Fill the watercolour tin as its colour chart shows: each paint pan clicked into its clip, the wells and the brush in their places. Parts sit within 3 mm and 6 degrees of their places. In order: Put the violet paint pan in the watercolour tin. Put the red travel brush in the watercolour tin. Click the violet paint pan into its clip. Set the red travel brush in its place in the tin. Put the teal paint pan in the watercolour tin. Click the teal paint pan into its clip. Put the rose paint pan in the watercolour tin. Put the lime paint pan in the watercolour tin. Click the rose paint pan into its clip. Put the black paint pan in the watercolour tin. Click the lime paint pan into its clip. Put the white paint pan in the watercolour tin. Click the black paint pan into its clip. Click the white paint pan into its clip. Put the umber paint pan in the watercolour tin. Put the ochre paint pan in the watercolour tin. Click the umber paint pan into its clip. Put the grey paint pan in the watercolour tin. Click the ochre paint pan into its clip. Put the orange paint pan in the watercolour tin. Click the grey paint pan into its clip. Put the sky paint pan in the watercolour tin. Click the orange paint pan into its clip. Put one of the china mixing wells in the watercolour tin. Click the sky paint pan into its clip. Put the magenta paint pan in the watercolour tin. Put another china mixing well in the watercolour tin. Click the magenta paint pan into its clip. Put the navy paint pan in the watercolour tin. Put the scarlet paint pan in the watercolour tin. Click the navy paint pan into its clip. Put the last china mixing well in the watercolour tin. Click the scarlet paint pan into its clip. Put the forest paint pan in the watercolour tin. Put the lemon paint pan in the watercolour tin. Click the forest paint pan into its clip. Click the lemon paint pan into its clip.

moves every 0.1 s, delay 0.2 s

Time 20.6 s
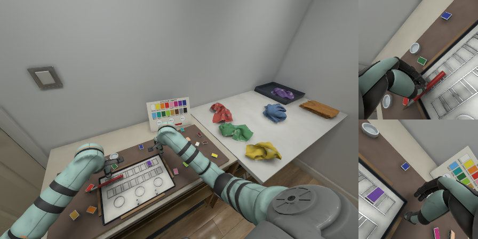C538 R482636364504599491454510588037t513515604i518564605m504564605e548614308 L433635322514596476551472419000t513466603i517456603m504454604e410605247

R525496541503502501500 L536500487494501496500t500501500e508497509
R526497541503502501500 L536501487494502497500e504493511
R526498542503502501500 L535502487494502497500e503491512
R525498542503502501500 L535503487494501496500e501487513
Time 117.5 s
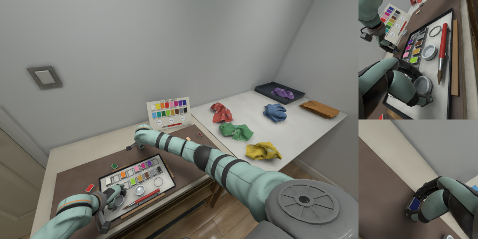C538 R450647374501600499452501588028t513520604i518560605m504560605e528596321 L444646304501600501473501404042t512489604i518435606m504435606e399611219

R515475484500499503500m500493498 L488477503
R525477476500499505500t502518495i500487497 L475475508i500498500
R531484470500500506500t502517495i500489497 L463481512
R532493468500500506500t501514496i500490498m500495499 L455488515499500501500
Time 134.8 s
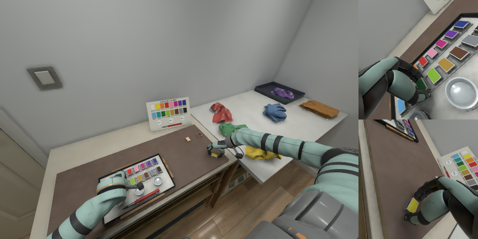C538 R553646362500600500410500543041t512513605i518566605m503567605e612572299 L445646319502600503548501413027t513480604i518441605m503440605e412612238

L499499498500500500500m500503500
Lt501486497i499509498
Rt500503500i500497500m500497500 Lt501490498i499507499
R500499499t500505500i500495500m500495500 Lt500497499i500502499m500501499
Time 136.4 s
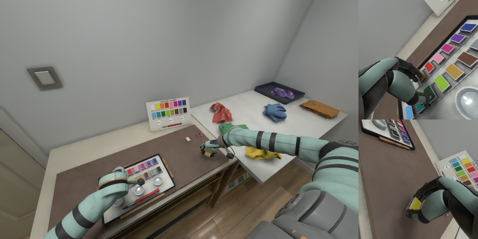C538 R537640357499600499413499550026t513521604i518558605m503559605e609570304 L442642324494599510549512414036t513485604i518437605m503436605e411611240

R448493485499508502500t501508498i500494498m501497499 L499507498
R448495486499507502500t500507499i500495499 L498498499e497498501
R448496486499507502500i500494499 L497488499t500502501
R448496485500508502500t501512497i500492498m500496499 L494481496500502500500
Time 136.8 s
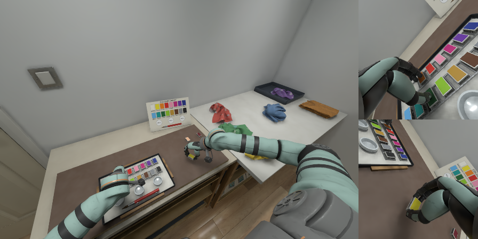C538 R513637351496600498419498559027t513520604i518559605m503559605e598583311 L442643325493599511549513414035t513484604i518436605m503436605e410611241

R449496483500508502500t501513497 L490479489500504499500
R450496482500507503500i499492498 L484481483499504499500
R449497483500507503500 L478483480498505499500
R449498484500507502500 L476486480497505499500e474490483
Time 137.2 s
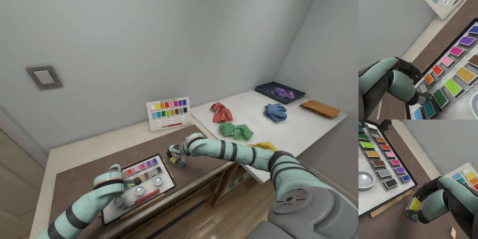C539 R491636344493600498427497568027t512520604i518558605m504559605e581597314 L439636321494599511545512412038t513486605i518436605m503436606e406609236

R449499485500507502500 L475488480497505499500
R449501485500507502500 L474488480497505499500
R450501484500508502500 L475489479497505499500
R450501483500508502500 L476490478497506499500
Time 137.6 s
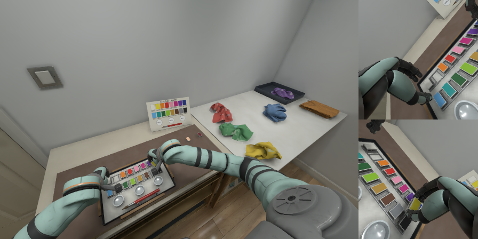C538 R466636337490599498436495577027t512520604i517558605m504559605e558607314 L427630312497600507538508408038t513486605i518436605m503436606e395605227

R450503484501507502500 L475490478497506499500
R451505485501507502500 L475491479497505499500
R454507485501507503500 L477493480497504499500
R464509488501505502500 L480495483497504499500
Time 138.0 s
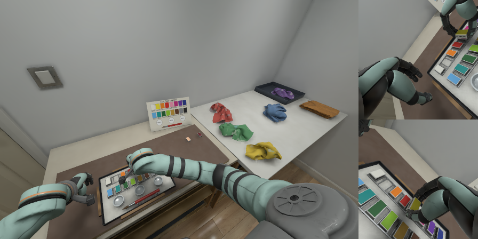C538 R446638332488599500445493583027t512520604i517558605m504559605e535611309 L417626304499600504530504405038t513486605i518436605m503436606e385598216

R476510492500504502500 L485497487498504499500
R489507497 L492499493
R499502499 L499499498
R502499500
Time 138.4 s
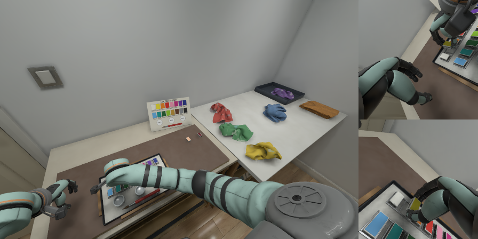C538 R431642327485599501451492587027t512520604i517558605m504559605e524611304 L409625297500600501525501403038t513486605i518436605m503436606e382594209

L502498500
hold
R501499500
hold
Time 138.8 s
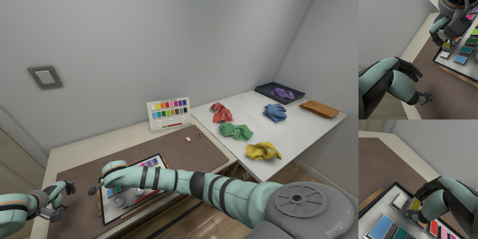C538 R431642327485599501451492587027t512520604i517558605m504559605e523611304 L409625297500600500525500403038t513486605i518436605m503436606e381594208

L502499500
hold
hold
hold
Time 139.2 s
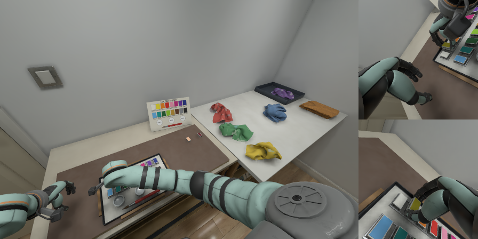C538 R431642327485599501451492587027t512520604i517558605m504559605e523611304 L409625297500600500525500403038t513486605i518436605m503436606e381594209

R502504500500501500500
R503508500e502499501
R505505499e504500502
R505501499e503501501
R503500499500500495500e494498499
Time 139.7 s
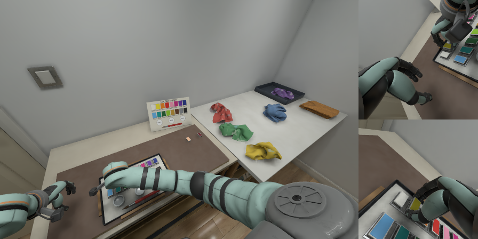C538 R431645328485599501452492587027t512520604i517558605m504559605e525611305 L409626297500600500525500403038t513486605i518436605m503436606e381594209

R500500499500500490500e485494498
R499500499499500490500
R499500500499500492500
R501499500500500495500t501511498m500495499
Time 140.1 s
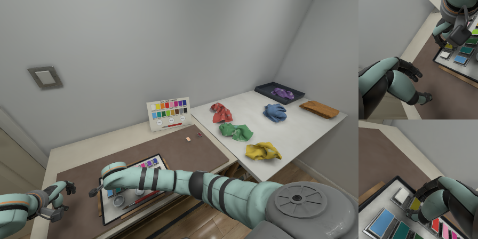C538 R432646327494600501452497587026t513520604i517559605m504559605e520610304 L409626297500600500525500403038t513486605i518436605m503436606e381594208

hold
hold
R501499499t501510498i500492499m500496499
Rt500508498i500494499m500497499
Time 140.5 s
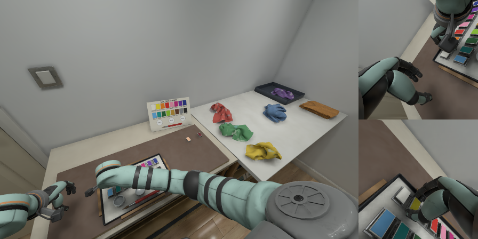C538 R432646328500600500451500587027t513520604i517559605m504559605e518609303 L409626297500600500525500403038t513486605i518436605m503436606e382594209

R502500499t500503500i500498500m500499500
Rt500499500i500501500m500501500
Rt500499500i500501500m500501500
Rt500498499i500502499m500502500
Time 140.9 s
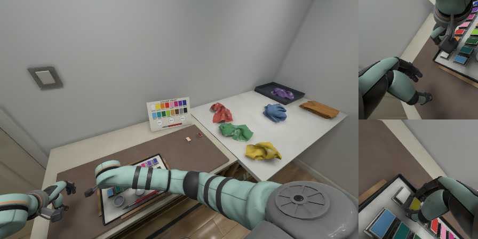C538 R432646327500600500451500587029t513519605i518560606m503560605e518609303 L409626297500600500525500403038t513486605i518436605m503436606e381594209

R501499500t500497500i500502500m500503501
R501497500t500497500i500503500m500504501
R501490500t500497500m500503500
R502484498499500500500t500498500m500501500
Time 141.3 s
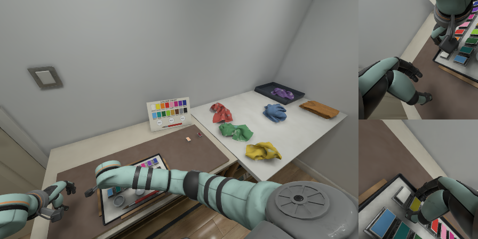C538 R432646327500600500451500587034t513516604i518562605m503563605e518609303 L409626297500600500525500403038t513486605i518436605m503436606e381594209

R506487491493500497500
R510495485488499493500e497498500
R508505489492499495500e499495507
R503511496497500498500e501496506
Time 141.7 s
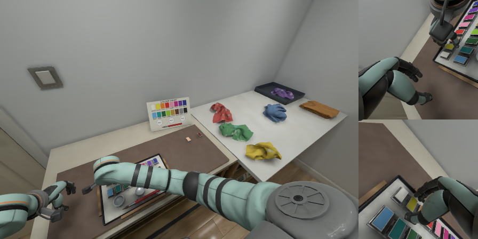C538 R434642323506599489451512586037t513515604i518564605m503564605e517609303 L409626297500600500525500403038t513486605i518436605m503436606e381594209

R502509499
R503507499
R503498499
R505488500499500499500m500501501
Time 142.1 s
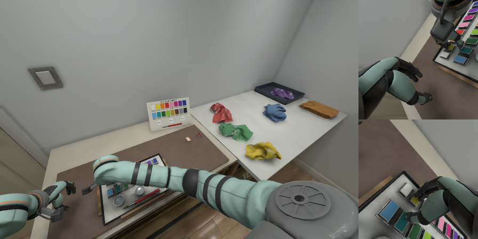C538 R434643323506599489451512586037t513515604i518564605m503564605e517607305 L409626297500600501525500403038t513486605i518436605m503436606e381594209

R516480506500498500500e513493517
R531478511501497501500e529491528
R542480515502496501500e539496523
R548484518502495501500
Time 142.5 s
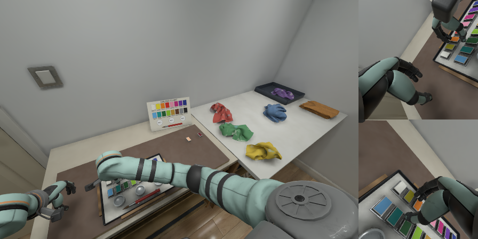C538 R444636326506599490448511585037t513515604i518564605m503565606e525606311 L409626297500600500525500403038t513486605i518436605m503436606e382594209

R550487520502495501500
R550488520502495501500
R550489520502495501500
R550490520502495501500
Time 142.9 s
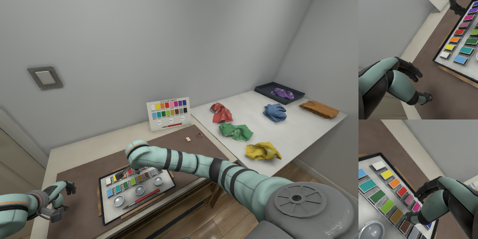C538 R462631334504600494442507581037t513515604i518564605m503565606e546606316 L409626297500600500525500403038t513486605i518436605m503436606e381594208

R551490520502495501500
R551491519502494501500
R550492519502494501500
R549493519501495501500
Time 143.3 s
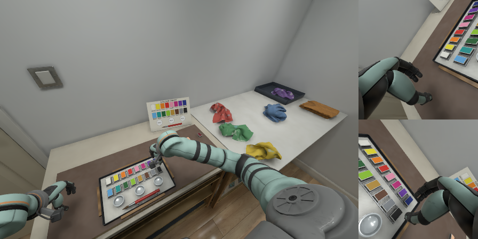C538 R484627343502600498435503576037t513515604i518564605m503565606e570601317 L409626297500600500525500403038t513486605i518436605m503436606e381594208

R544495518501496501500
R537498515502497501500
R521499508501498501500
hold
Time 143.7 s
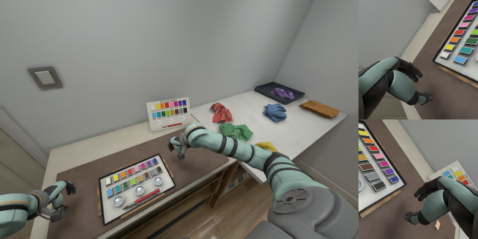C538 R503625351500600500430500572037t513515604i518564605m503565606e589593312 L409626297500600500525500403038t513486605i518436605m503436606e381594208

R500498499
hold
hold
R501499499
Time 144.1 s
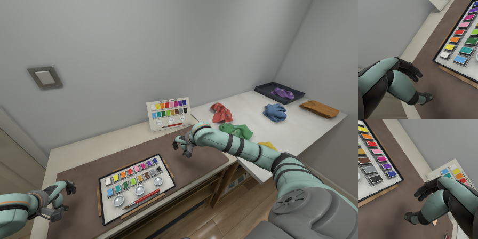C538 R505625351500600500430500571037t513515604i518564605m503565606e591592311 L409626297500600500525500403038t513486605i518436605m503436606e381594208

hold
hold
hold
hold
hold
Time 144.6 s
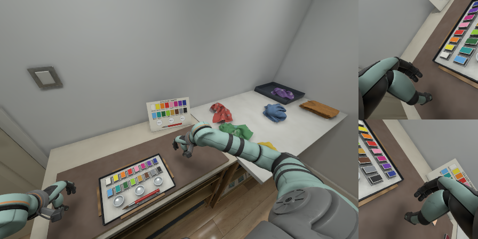C538 R505625351500600500430500571037t513515604i518564605m503565606e591592311 L409626297500600500525500403038t513486605i518436605m503436606e381594209

hold
hold
hold
hold
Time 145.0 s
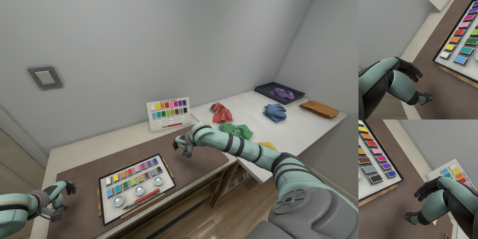C538 R505625351500600500430500571037t513515604i518564605m503565606e591592311 L409626297500600500525500403038t513486605i518436605m503436606e381594209

hold
hold
hold
hold
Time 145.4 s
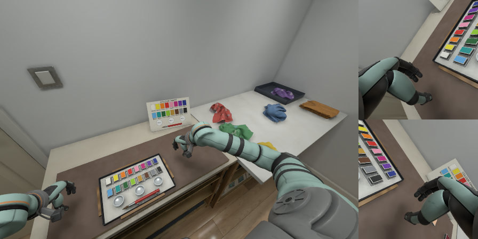C538 R505625351500600500430500571037t513515604i518564605m503565606e591592311 L409626297500600500525500403038t513486605i518436605m503436606e381594209

done
